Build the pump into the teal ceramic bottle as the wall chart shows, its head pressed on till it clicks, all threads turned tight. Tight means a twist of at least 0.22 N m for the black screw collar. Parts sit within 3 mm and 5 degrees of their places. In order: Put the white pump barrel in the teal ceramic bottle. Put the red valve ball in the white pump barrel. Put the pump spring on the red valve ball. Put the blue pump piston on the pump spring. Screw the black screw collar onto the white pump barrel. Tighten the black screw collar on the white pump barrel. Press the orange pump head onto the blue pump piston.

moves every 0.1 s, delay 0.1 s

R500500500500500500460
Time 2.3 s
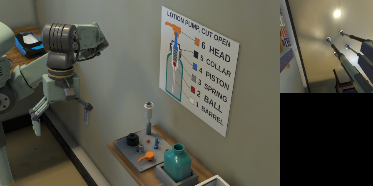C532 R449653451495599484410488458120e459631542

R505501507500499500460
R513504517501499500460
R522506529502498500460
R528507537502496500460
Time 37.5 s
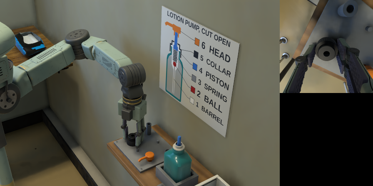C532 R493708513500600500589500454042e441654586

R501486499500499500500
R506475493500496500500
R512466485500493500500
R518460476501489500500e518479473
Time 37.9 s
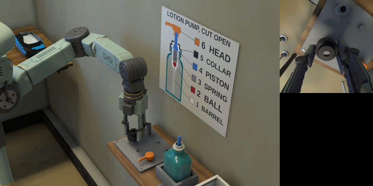C532 R495700511500600500591500458042e442651585

R522460471500486500500
R525461468500484500500
R526463467500482499500
R527464465500482499500
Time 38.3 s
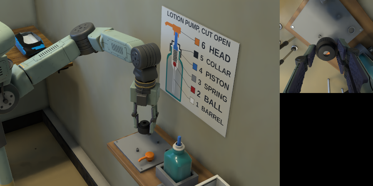C532 R505683498499600500598501479042e450641571

R528466465500482499500
R529468464500483499500
R530470464500483499500
R530475463500485499500
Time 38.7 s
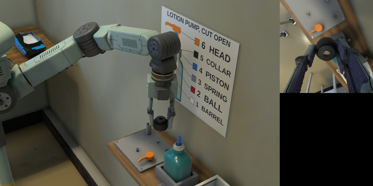C532 R517668483499600500600501505042e457633550

R528483465500488499500
R522497473500491499500
R513510484501494499500
R507510494
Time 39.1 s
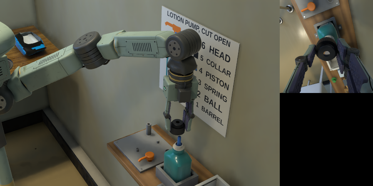C532 R528664469499600500597500523042e462632523

R502504498500499499500
hold
hold
R501502501500496500500
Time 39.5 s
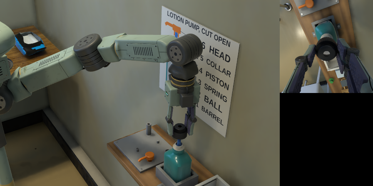C532 R528665468500600500597499524042e462632523

R501505500500492500500
R500507500500488500500
R500508500500486500500
R500513500499487501500
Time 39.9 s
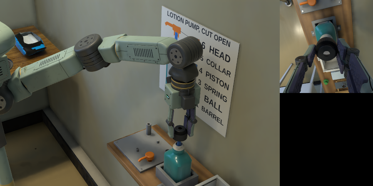C532 R528667469501600500593499537042e462633524

R500517500499490501500
R500517501500494500500
R500516501
R500515500
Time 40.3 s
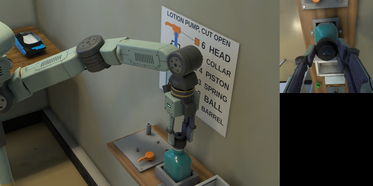C532 R528674469500600500588500548042e463635527

R500514500500504500500
R500508500500523500500
R500502500500543500500
R500502500500553500500
